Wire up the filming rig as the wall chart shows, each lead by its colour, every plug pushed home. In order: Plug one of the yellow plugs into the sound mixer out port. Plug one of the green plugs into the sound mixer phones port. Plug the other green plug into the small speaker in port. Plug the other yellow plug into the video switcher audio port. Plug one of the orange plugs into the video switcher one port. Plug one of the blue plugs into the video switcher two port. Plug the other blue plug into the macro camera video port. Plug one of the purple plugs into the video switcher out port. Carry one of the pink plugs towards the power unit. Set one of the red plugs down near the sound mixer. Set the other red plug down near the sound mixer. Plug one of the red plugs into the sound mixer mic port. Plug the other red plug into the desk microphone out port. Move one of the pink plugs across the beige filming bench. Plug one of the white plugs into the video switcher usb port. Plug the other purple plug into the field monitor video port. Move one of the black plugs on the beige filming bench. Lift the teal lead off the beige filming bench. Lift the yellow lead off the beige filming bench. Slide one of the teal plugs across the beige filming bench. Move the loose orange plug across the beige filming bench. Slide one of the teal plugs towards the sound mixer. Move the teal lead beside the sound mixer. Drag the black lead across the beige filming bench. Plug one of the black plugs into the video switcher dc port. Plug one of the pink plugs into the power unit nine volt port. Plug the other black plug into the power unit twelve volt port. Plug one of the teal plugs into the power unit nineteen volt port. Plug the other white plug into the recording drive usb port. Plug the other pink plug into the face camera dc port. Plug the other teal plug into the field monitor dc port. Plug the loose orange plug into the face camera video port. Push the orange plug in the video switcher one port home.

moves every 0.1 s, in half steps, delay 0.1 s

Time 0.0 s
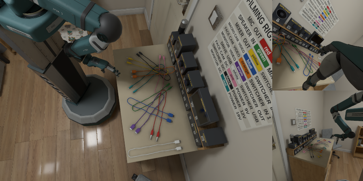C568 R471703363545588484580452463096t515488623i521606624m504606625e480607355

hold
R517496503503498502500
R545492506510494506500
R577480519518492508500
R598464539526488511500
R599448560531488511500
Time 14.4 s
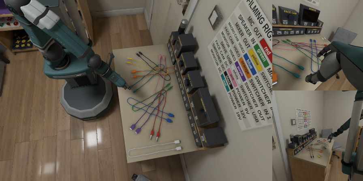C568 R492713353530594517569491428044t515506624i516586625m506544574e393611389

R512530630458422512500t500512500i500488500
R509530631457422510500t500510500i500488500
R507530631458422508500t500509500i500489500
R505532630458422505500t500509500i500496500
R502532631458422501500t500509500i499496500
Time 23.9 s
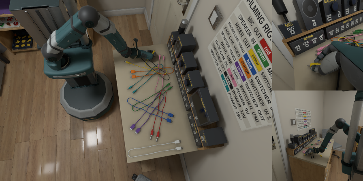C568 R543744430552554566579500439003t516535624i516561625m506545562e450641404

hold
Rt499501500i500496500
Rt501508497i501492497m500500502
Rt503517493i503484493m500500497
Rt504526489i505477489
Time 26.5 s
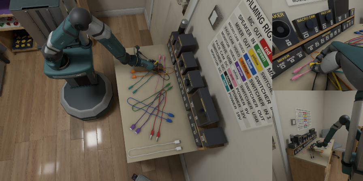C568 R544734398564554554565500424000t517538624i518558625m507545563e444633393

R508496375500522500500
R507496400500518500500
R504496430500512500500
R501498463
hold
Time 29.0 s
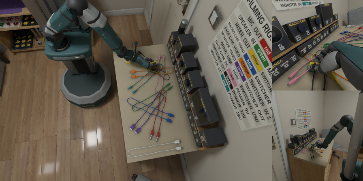C568 R540732402574554540548500412000t518538624i518558625m507545563e437634415

B488500501
B475500504
B459500507
B448500509
B444500509
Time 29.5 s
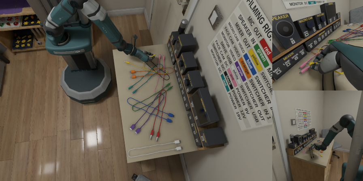C568 R538733417573554541549500413000t518538624i518558625m507545563e436634427

B444500509
B449500509
B460500508
B476500505
hold
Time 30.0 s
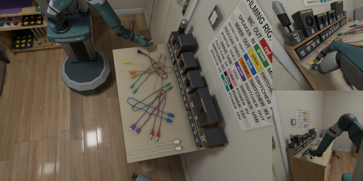C568 R536732447572554543551500414000t518538624i518558625m507545563e433634455

hold
hold
hold
hold
hold
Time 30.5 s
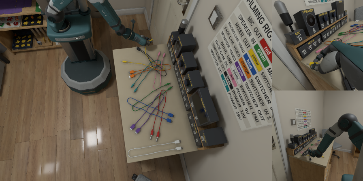C568 R536733448572554543552500414000t518538624i518558625m507545563e433634458

R513498470515510506500
R529498438529522514500
R544498410542534520500
R552498391550544525500
R555498382554550527500
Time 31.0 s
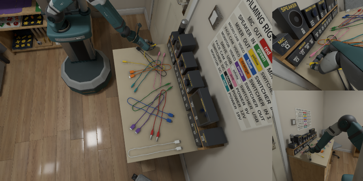C568 R543732434574552542534525409000t518538624i518558625m507545563e434635454

R555500382550550525500
R558518393541546522500
R560536413532536516500
R560536445517520510500
R552520475507506504500t502524489
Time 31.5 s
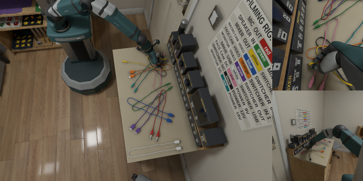C568 R559737409578553533492561421000t518538624i518558625m507545563e443651444

R530506492
hold
R501498498499500497500
hold
R500500500
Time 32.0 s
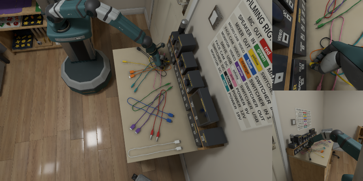C568 R565739407578553533491562422000t518538624i518558625m507545563e448660442

hold
hold
R499500502
R501500503
R501500503
hold
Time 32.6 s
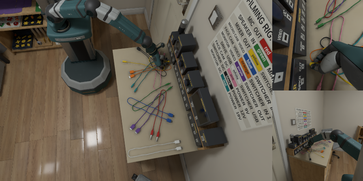C568 R565739408579552533491562422000t518538624i518558625m507545563e448660442

hold
hold
R503498502495494497500
R507498504490490494500
R510498506486488492500
R510498506486488492500
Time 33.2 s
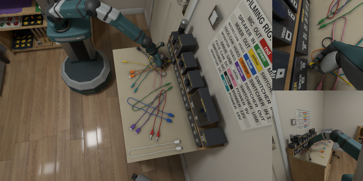C568 R566739408578552534497558419000t518538624i518558625m507545563e448660443

R510500503491492495500
R509500501
R511500502
R510500503
hold
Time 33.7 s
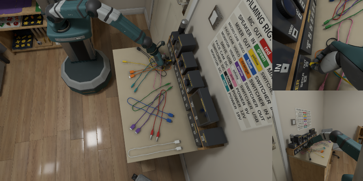C568 R569739409578551535502554416000t518538624i518558625m507545563e449662443

hold
hold
R506500501500498500500t503528487i503473487
R513500505t503529486i504472486
R517500507500498500500i504472486
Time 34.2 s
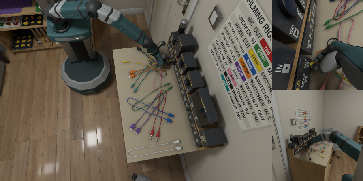C568 R570739409578552536502554416000t517539624i517558625m507545563e449663443

R518500508
R521500508
R522500510498498499500
R517500507
hold
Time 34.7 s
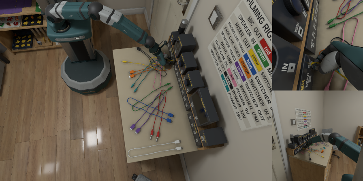C568 R573739410577552536503554416000t516540623i516559625m507545563e451666443

R508500507
hold
Rt504520491i504477490
R506500506t501507498i501492498
Rt500499500i499501500
R502498504t500496500i498502499
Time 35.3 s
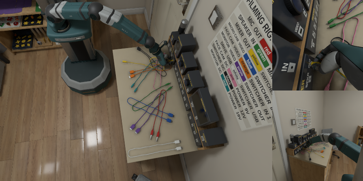C568 R573739410577552536504554416000t515540623i517561626m507545563e451667443

R498498503500500500500t501494500i499503499
R490492501t500491501i499503499m500499505
R484486500m500499506
R476480498500502500500m500500507
R467476497t500497500m500500506
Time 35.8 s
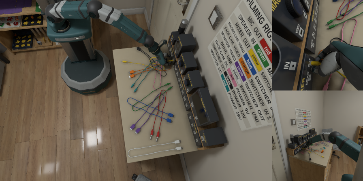C568 R571737410578552536504554416010t515531624i515568626m507544568e450664443

R458470496500502500500m500500505
R451468497500504500500t500499500i500497500
R451470497
R457474498m499500501
R473486498
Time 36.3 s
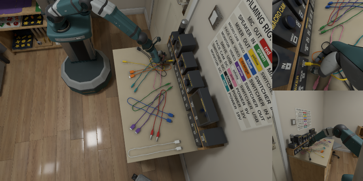C568 R560729409579551534502554416010t515529624i515565625m507544573e443650444

R491494499
R500500500502500501500
hold
hold
R491498476493496500500i500499500
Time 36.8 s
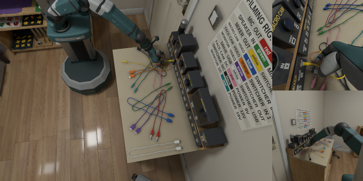C568 R557728409579552534501554416010t515529624i515565625m506543574e440647444

R485498447482492499500t500503499i500495499m500500499
R483496414471488497500t500499500i500499500m500500501
R489498396463484499500t500503499i500497499m501500500
R493498385458482501500t500499501i500502501m500500501
R495500381457482503500
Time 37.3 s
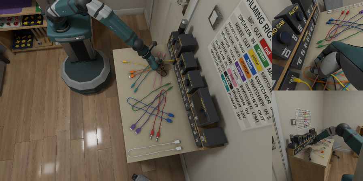C568 R555728390576558530510534407007t515531624i515562625m506543574e439649438

R496510384457484503500
R495522393460486505500
R494530420470490503500
R494532450480494502500
R496520475
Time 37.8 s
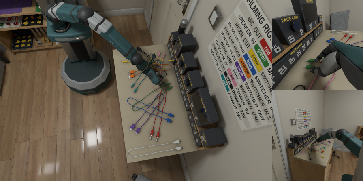C568 R554733365570569518522503402009t515530625i515564626m506543574e441661427

R497508489496500500500
hold
hold
R514512504500498500500
R529524506
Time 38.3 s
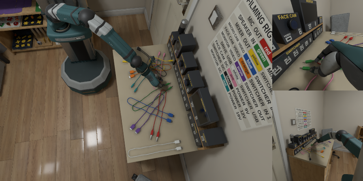C568 R554735363570569516523500403009t515530625i515564626m506543574e441663425

R539536509500496500500
R537538508
R526532506500498500500
R516526505
R506512501
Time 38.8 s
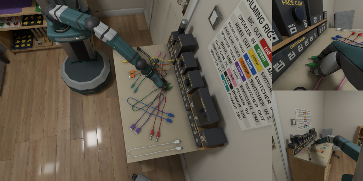C568 R562743365569570519526500403009t515530625i515564626m506543574e446676425

hold
R500502500
R500502500500500500500i499500499
Rt499506500i500493500
Ri500494500
Rt499506500i501494500
Rt499506499i501492499
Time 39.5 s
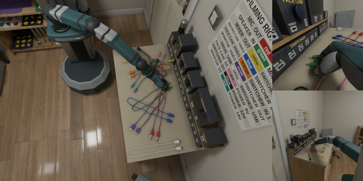C568 R563744365570569519526500403004t516533625i515560626m506543574e446678425

Rt499502499i500497499
Rt500511496i502489496m500500498
Rt501520493i503481492m500500497
Rt502526489i505476489m500500497
Rm500500497
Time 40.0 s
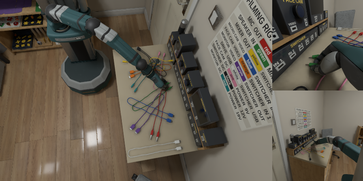C568 R563744365569569519526500403000t516535624i516556625m506544573e446678425

Rm500500497
Rt501522491i504478490m500500497
Rt500515495i503485494m500500497
R498496499t500511497i502489496m500500497
R497478498m500500497
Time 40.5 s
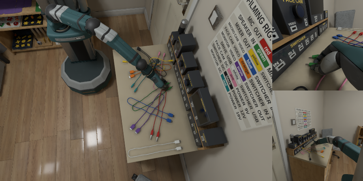C568 R563744365569569519526500403000t516536624i517556626m506544568e446678425

R492454498m500500497
R492436498t501512496m500500497
R492430498
R494434499500500500500m500501498
R496442500
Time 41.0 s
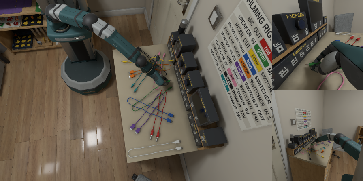C568 R561733364570570518525500403000t516536625i516556626m506544564e444670426

R497464501
hold
hold
hold
R496490523509502501500
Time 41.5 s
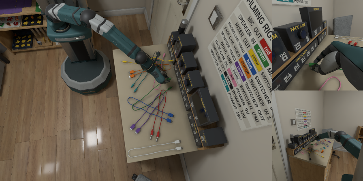C568 R561725364570570518525500403000t516536625i516556626m506545563e443665427

R491484551520506502500
R488482581530508504500t502513496i502488496
R485490600535510507500
R484496611537512508500t501516494i502485494
R483500615538514511500t502518493i503482493
